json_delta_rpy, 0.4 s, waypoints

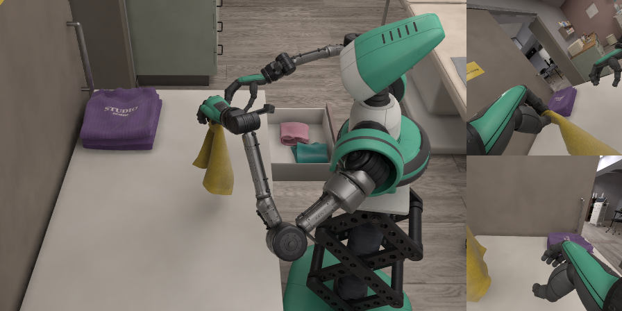R 493 -132 1043, 20 62 -76, 97 -3 24, 50, tips 15 14 124, 21 79 125, 4 79 125, -13 80 121, -28 81 109. L 503 132 1178, 37 -34 -86, -65 57 -50, 0, tips 14 -39 125, 22 -51 126, 6 -50 126, -12 -47 121, -27 -49 109. Base. Camera 134 1310 2139, 19 -72 -67, -97 -26 1

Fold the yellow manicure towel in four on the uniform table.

{"right": {"position": {"x": -0.1, "y": 0.0, "z": 0.0}, "thumb": {"thumb_x": 0.2, "thumb_y": -0.8, "thumb_z": 0.2}, "index": {"index_x": -0.4, "index_y": 0.3, "index_z": 0.5}, "middle": {"middle_x": 0.0, "middle_y": -0.2, "middle_z": 0.0}, "little": {"little_x": -0.4, "little_y": -0.4, "little_z": 0.3}}, "left": {"position": {"x": 0.0, "y": 1.0, "z": 1.6}, "rotation": {"roll": 0.0, "pitch": 0.0, "yaw": -10.2}, "thumb": {"thumb_x": 6.3, "thumb_y": -42.9, "thumb_z": -24.7}, "index": {"index_x": -3.7, "index_y": 26.1, "index_z": -13.1}, "middle": {"middle_x": -0.9, "middle_y": 12.4, "middle_z": -6.9}, "ring": {"ring_x": 0.0, "ring_y": -0.4, "ring_z": 0.0}, "little": {"little_x": 0.1, "little_y": -0.7, "little_z": 0.0}}, "base": {"forward": 0.1, "left": 0.0, "turn_left": 0.0}}
